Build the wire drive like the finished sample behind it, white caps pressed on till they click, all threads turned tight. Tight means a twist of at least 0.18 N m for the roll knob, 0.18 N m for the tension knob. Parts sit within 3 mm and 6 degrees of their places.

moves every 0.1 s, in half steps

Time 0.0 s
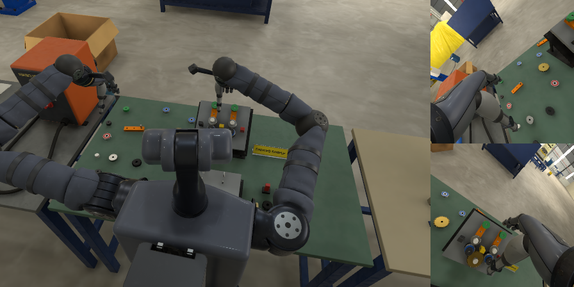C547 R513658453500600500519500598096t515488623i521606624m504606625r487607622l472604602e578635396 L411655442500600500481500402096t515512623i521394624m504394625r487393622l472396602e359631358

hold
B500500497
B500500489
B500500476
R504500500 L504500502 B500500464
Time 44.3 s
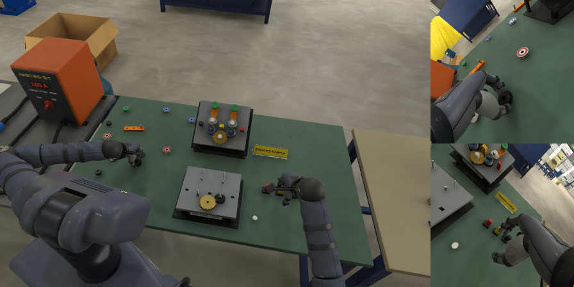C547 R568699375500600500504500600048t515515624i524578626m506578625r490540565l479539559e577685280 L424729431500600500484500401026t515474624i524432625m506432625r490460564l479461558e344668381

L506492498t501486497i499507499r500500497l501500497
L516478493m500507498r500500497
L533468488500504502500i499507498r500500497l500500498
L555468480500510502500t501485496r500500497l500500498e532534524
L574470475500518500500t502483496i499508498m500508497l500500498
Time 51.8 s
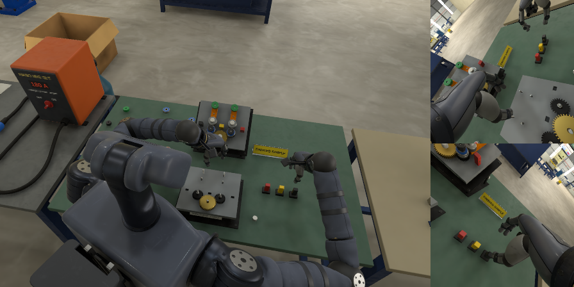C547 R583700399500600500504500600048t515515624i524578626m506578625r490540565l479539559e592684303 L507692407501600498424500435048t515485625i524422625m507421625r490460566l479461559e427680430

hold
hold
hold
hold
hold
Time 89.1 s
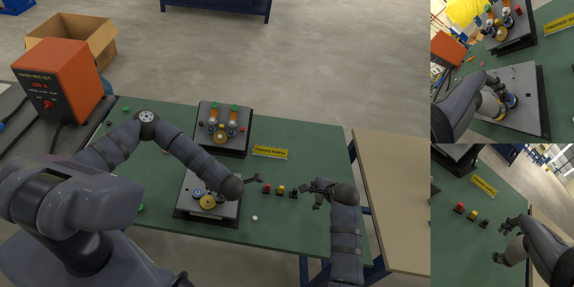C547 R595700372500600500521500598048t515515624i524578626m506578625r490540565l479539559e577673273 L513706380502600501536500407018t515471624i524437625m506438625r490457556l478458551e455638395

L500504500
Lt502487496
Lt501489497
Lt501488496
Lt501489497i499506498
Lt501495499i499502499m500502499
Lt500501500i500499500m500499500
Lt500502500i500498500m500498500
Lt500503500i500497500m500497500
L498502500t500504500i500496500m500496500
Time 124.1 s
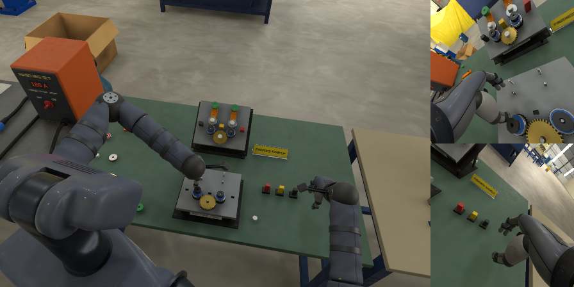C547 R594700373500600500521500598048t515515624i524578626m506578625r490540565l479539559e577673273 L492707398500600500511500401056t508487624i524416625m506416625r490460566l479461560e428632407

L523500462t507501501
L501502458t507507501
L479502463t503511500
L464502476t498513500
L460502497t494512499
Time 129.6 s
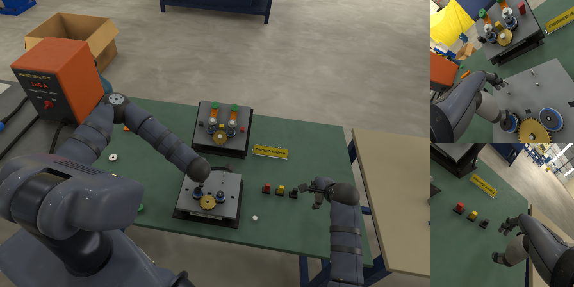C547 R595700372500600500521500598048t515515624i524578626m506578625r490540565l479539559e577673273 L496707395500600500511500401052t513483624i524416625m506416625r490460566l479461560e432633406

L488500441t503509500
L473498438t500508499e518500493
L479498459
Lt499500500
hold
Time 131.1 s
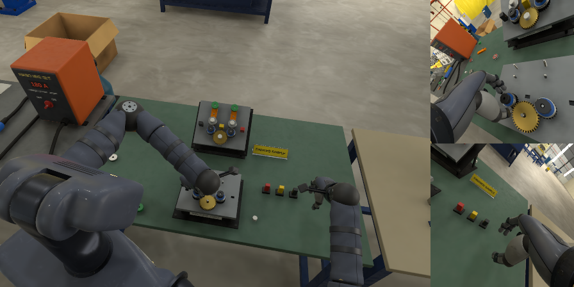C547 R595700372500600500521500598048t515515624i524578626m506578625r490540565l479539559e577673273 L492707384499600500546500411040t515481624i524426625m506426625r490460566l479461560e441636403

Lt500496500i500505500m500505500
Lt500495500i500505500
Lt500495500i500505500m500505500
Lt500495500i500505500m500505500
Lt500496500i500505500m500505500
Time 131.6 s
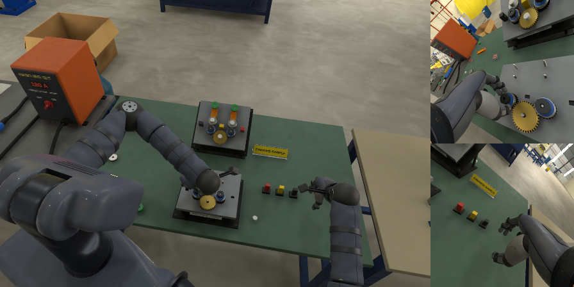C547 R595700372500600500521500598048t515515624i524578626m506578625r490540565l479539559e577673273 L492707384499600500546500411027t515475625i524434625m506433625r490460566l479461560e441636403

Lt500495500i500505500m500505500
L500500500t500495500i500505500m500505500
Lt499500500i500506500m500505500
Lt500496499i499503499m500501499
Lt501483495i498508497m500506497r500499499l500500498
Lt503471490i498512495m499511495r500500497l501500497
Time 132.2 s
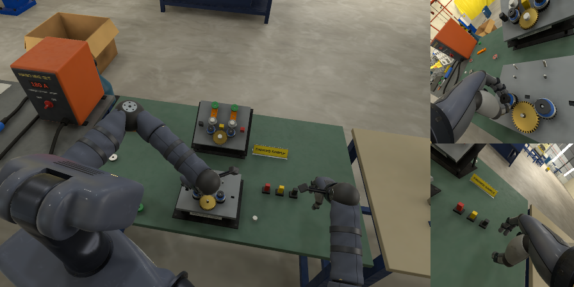C547 R595700372500600500521500598048t515515624i524578626m506578625r490540565l479539559e577673273 L492707384499600500546500411019t515472625i524439626m506438625r490460565l478461559e441636403

Lt504466486i498516493m499514493
Lt504468487i497516494r500500497l501499497
Lt504468487i497517494m499515493r500500497
Lr500500497l500500498
Lr500500497l500500498
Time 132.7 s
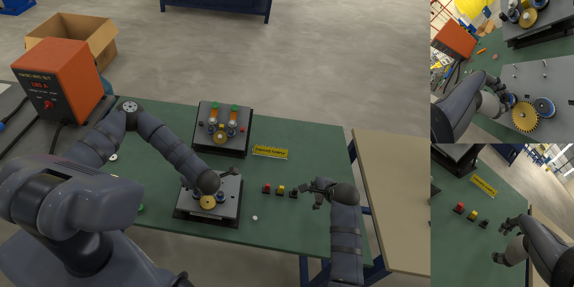C547 R595700372500600500521500598048t515515624i524578626m506578625r490540565l479539559e577673273 L493707384499600500546500411016t515471624i525439626m505439625r490460561l479460555e441637403

hold
Lm500514494r500499497l500499498
hold
hold
L500500500500542498500r499499499l500499499e484478505
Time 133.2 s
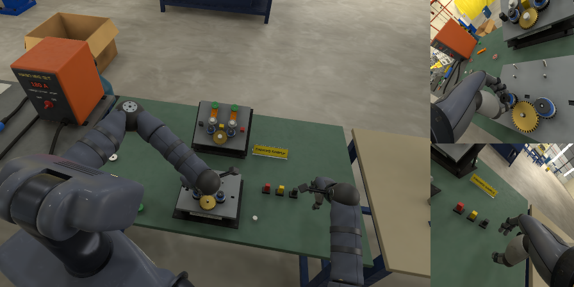C547 R595700372500600500521500598048t515515624i524578626m506578625r490540565l479539559e577673273 L493707384499600500544500410016t515471624i525440626m505439625r491459557l479459552e441637403

L500500500500584498500
L500500500500602500500
L500500500500598500500i495517493r500498499e431468521
L500498500500562500500
L500498498500522500500t501474490i497514494m501508496l500499499
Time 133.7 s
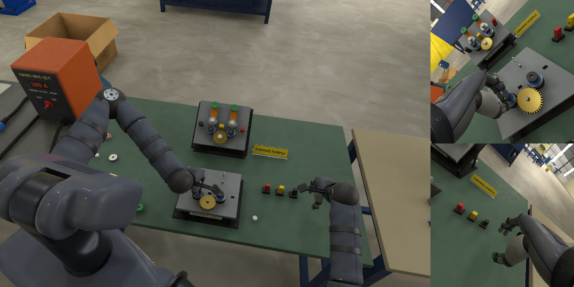C547 R595700372500600500521500598048t515515624i524578626m506578625r490540565l479539559e577673273 L492707384500600500472500404016t518470624i523438626m505441624r490457556l478459551e428628407

Lt498477492i499514495m501506497
Lt498474490i498516494m500508496
L502500500500508500500t499470488i497519493m499511495
L502500500498542500500t499468487m499512494
L502500500498574500500m500512494e431482513
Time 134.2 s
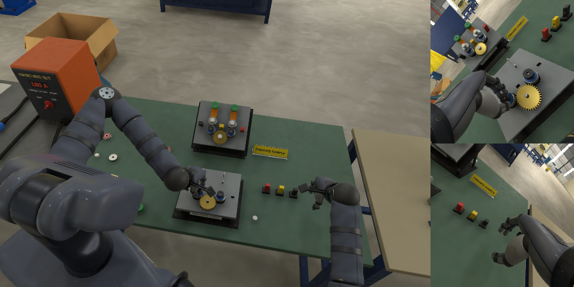C547 R595700372500600500521500598048t515515624i524578626m506578625r490540565l479539559e577673273 L492707384499600500453499411016t518470624i523438626m505441625r490457556l478458551e425628408

L500498500500558498500t499469487
hold
L502500498500504500500
Lt497469487i497520492
L502498498500506500500
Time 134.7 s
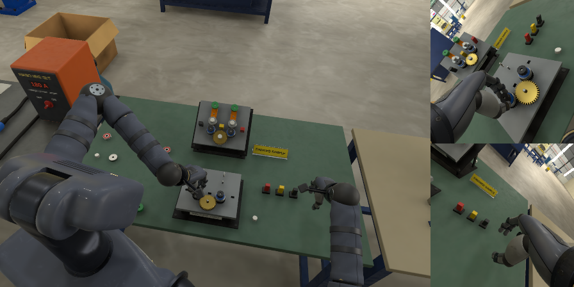C547 R595700372500600500521500598048t515515624i524578626m506578625r490540565l479539559e577673273 L492707384500600500438500422016t518470624i523437626m505441624r490457556l478458551e418626409

L502498498498530500500
L502498498498550500500t496469487
L500498498500540498500e468490498
hold
Lt495469487m500510495
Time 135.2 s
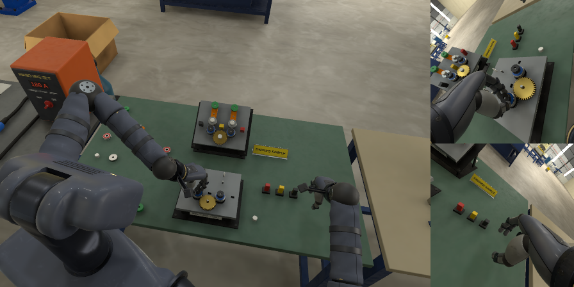C547 R595700372500600500521500598048t515515624i524578626m506578625r490540565l479539559e577673273 L492707384500600500420500440015t518470624i522437626m505441624r490457556l478458551e411624409

hold
L502498498498506500500
L500500498498530500500t494469487
L500498498500550500500
L500498498500540500500
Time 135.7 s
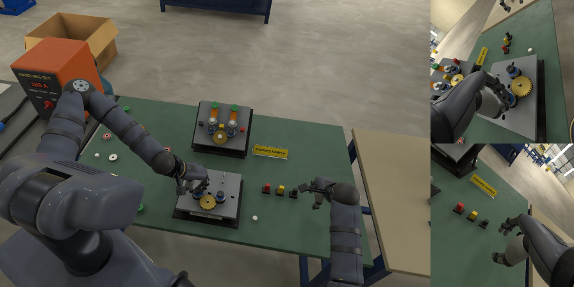C547 R595700372500600500521500598048t515515624i524578626m506578625r490540565l479539559e577673273 L492707384500600500409500460015t517469624i522437626m505441624r490457556l478458551e407623409

hold
hold
Lt494470487
L500498498500506500500
L500498498500524500500
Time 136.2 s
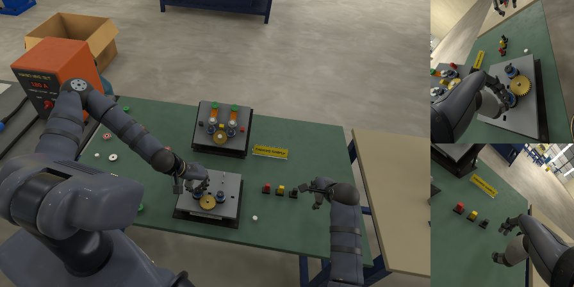C547 R595700372500600500521500598048t515515624i524578626m506578625r490540565l479539559e577673273 L492707384500600500406500465015t516469624i522437626m505441624r490457556l478458551e405623409

L500500496500538500500e492472495
L500498496500530500500
Lt493470487
hold
hold
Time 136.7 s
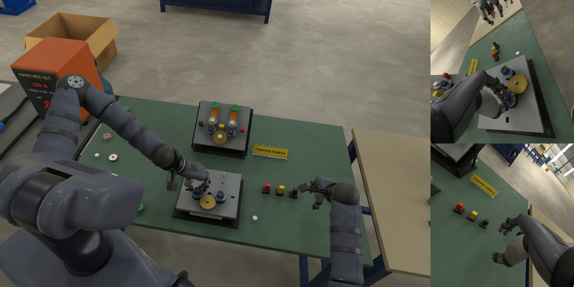C547 R595700372500600500521500598048t515515624i524578626m506578625r490540565l479539559e577673273 L492707384500600500402500481015t516469624i522436626m505442624r490457556l478458551e404619408

L500500496500522502500e494498500
L500500496500540502500e492496499
L500498496498532500500
hold
L500498496500504500500t492471487i498522491m501509496
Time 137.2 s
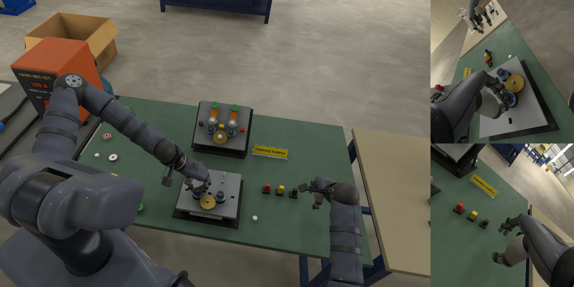C547 R595700372500600500521500598048t515515624i524578626m506578625r490540565l479539559e577673273 L492707384500600500400500499015t516469624i522436626m505442624r490457556l478458551e403618408

hold
hold
Lt497478492i499517494m500506497
Lt497492498i500506499m500502499
Lt500501500i500499500m500499500
Lt499502500i500498500m500498500
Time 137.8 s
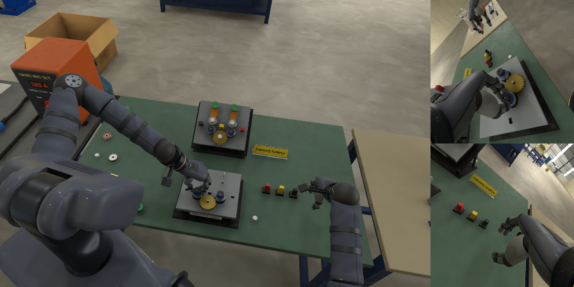C547 R595700372500600500521500598048t515515624i524578626m506578625r490540565l479539559e577673273 L492707384500600500400500500019t517471624i522434626m505441625r490457556l478458551e403618408

L500500496t499503500i500497500m500496500
Lt499504500i500496500m500496500
Lt499509499i500492499m501486500r500502504l501502503
Lt499507500i501495499m501485500r500501503l501503505
Lt499504500m502490500r500502507l501502506
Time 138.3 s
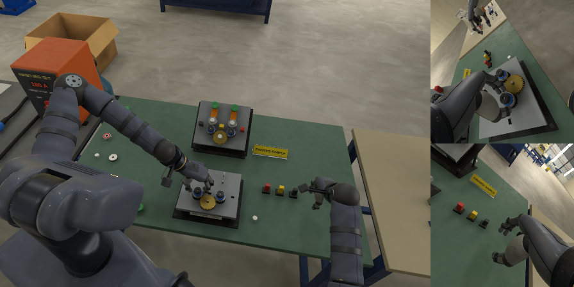C547 R595700372500600500521500598048t515515624i524578626m506578625r490540565l479539559e577673273 L493707384500600500400500500039t515480624i522427625m505426625r490458559l479460554e403618408

Li501500500m501498500r500501504
L500496500i501500500m500502500r500500504l500500504
L498478500r500500502l500500502e488496499
L494460504r500500502l500500502e472496498
L478462528500492500500e450498496
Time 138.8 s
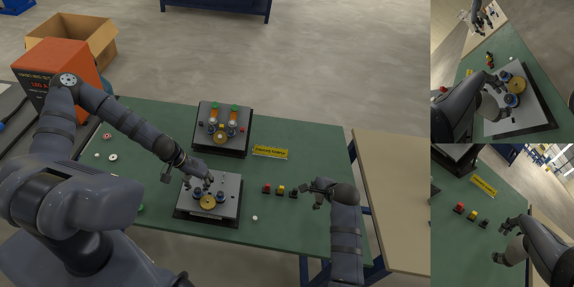C547 R595700372500600500521500598048t515515624i524578626m506578625r490540565l479539559e577673273 L492703384500600500400500500038t515480624i524427625m506426625r490459564l478461559e401617408

L458476551500484500500r500501501e427516495
L443494566500474500500r500501501e417524492
L437506573500468500500e417536490
L435514577500464500500e419542486
L435516577500462500500
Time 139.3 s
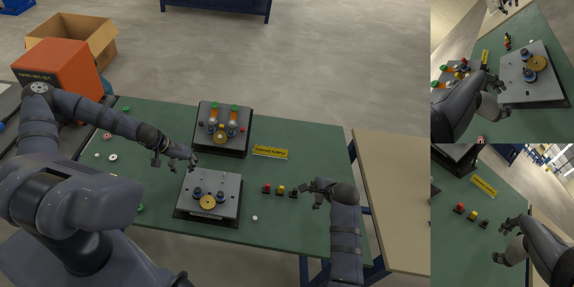C547 R595700372500600500521500598048t515515624i524578626m506578625r490540565l479539559e577673273 L478701401500600500403500476038t515480624i524427625m506427625r490460566l478460559e380624405

L435516577500462500500
L435514577500462502500
L435514577500462502500
L437514577502462500500
L437514575502462500500
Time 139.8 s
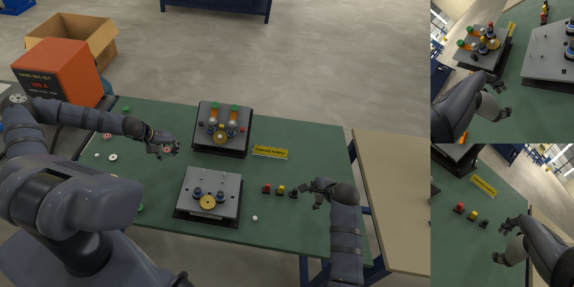C547 R595700372500600500521500598048t515515624i524578626m506578625r490540565l479539559e577673273 L461705422500600500417500444038t515480624i524427625m506427625r490460566l478460559e364631399

L435514575500464500500
L435516577500464500500
L435516577500462502500
L437514577500462502500
L437514577502462500500
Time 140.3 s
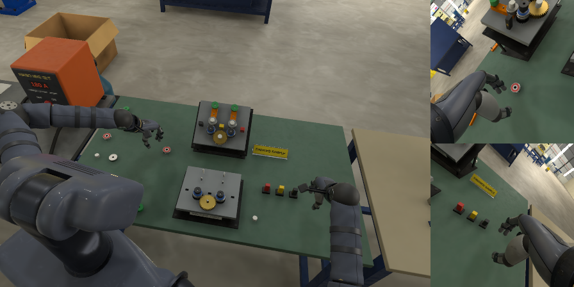C547 R595700372500600500521500598048t515515624i524578626m506578625r490540565l479539559e577673273 L442710444500600499444499417038t515480624i524427625m506427625r490460566l478460559e358635395

L437514577502462500500
L435514575500462500500
L435514575500462502500e504502504
L435516577502464502500e511498507
L437514577502464500500
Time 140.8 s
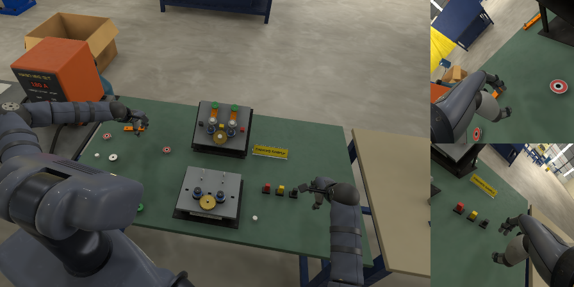C547 R595700372500600500521500598048t515515624i524578626m506578625r490540565l479539559e577673273 L426713463500600499473499404038t515480624i524427625m506427625r490460566l478460559e358636396

L439514575500462500500
L443516570500464500500
L446518564502470502500
L461524545502480502500
L476528528502488500500
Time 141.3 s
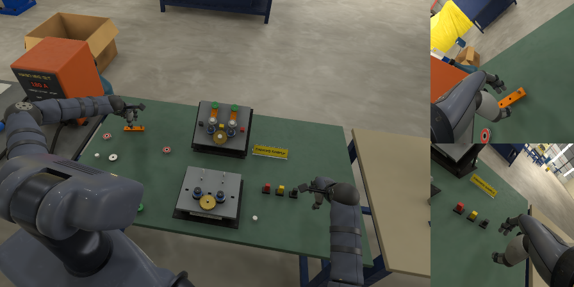C547 R595700372500600500521500598048t515515624i524578626m506578625r490540565l479539559e577673273 L411719481500600499502499400038t515480624i524427625m506427625r490460566l478460559e363639399

L489518513
hold
hold
hold
hold
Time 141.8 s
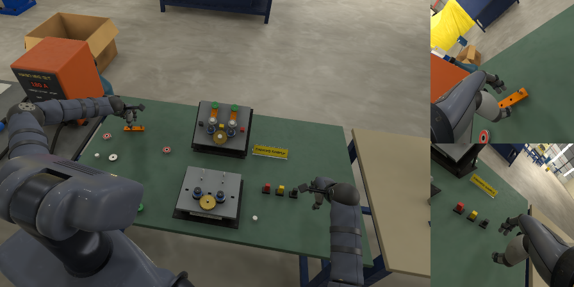C547 R595700372500600500521500598048t515515624i524578626m506578625r490540565l479539559e577673273 L410721482500600500504500400038t515480624i524427625m506427625r490460566l478460559e364640400

L500514502e508500505
L502528502e515502511
L502534502498498500500
L502530502
L500524500500500500500
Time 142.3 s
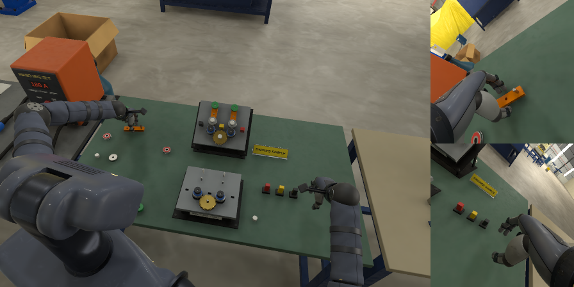C547 R595700372500600500521500598048t515515624i524578626m506578625r490540565l479539559e577673273 L411728482500600499504499400038t515480624i524427625m506427625r490460566l478460559e368641402

L500518498
L498508500
L500502500
hold
hold
Lt500496500i500504500m501503500
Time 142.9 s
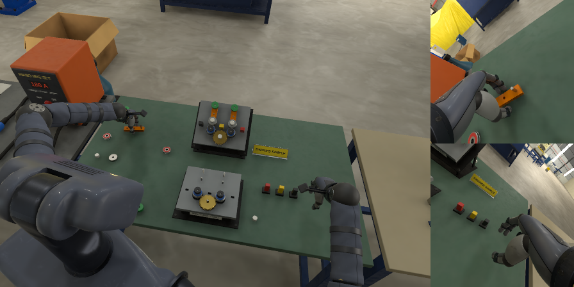C547 R595700372500600500521500598048t515515624i524578626m506578625r490540565l479539559e577673273 L411729482500600500504500400038t515480624i524427625m506427625r490460566l478460559e368642402

Lt500495500i500505500m501504500
Li500505500
Lt500496500i500505500m500504500
Lt500496500i500505500m500504500
Lt500496500i500505500m500504500
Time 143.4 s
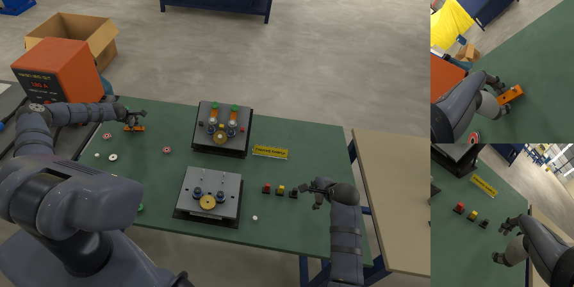C547 R595700372500600500521500598048t515515624i524578626m506578625r490540565l479539559e577673273 L411729482500600500504500400024t515473624i524435625m507433625r490460566l478460559e368642402

Lt500496500i500505500m500504501
Lt500496500i500501500m500504501
Lt500501500m500505500
Lt500495499i499504499m500502499
Lt501487496i499508498m499505497r500499498l501500498
Lt502478493i499511497m499508496r500500497
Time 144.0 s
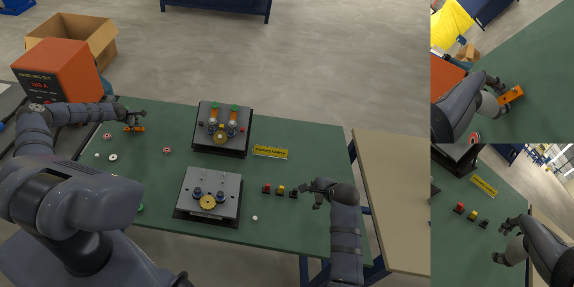C547 R595700372500600500521500598048t515515624i524578626m506578625r490540565l479539559e577673273 L411729482500600500504500400020t515472624i524437625m507437625r490460565l479460559e368642402

L502498498t502477492m499509496r500500497l501500497
L509486491t502478493i498511496r500500497
L523472482500502500500i498512496r500500497l500500498
L542468469500512500500r500500497l500500498
L561470454500522500500r500500497l500500498
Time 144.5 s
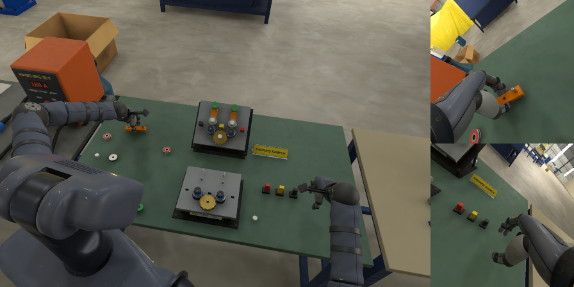C547 R595700372500600500521500598048t515515624i524578626m506578625r490540565l479539559e577673273 L415725479500600499501499400019t515471624i524438625m506437625r490460560l479460555e366640401

L572474443500532500500
L576476440500536500500r500499498l500499498e496486496
L578476438500538500500e498484498
L580476438500538500500e504486502
L578476438498538500500r499499498l500499498e510488505
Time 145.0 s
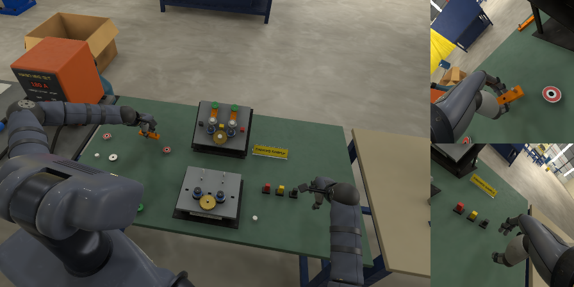C547 R595700372500600500521500598048t515515624i524578626m506578625r490540565l479539559e577673273 L436719463499600500469500405019t515471624i524438625m506437625r490459558l479459553e365637400

L578476438498540500500e510488505
L578476438500540498500e515486507
L578476438500538498500r500498499
L578476436498538500500
L578476438498538500500
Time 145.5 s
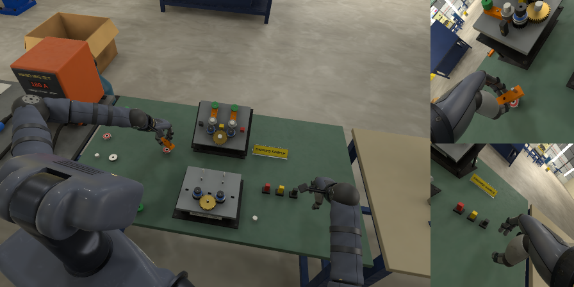C547 R595700372500600500521500598048t515515624i524578626m506578625r490540565l479539559e577673273 L454713448499600500440500420019t515471624i524438625m506437625r490457556l478458551e370634403

L578476438500538500500e539482515
L578476438500538500500
L578476436500538498500
L578476438498538498500
L578478438498538500500e555480514
